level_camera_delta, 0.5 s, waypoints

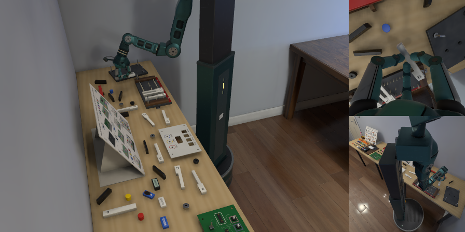R -351 861 1660, -12 97 22, 51 -13 85, 14, tips 0 -14 150, 15 9 152, -12 7 150. Base. Camera 954, -2 58 82, 100 3 0

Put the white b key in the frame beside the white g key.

R501499499500500500486t500507497i488493493m509495495 B364511405
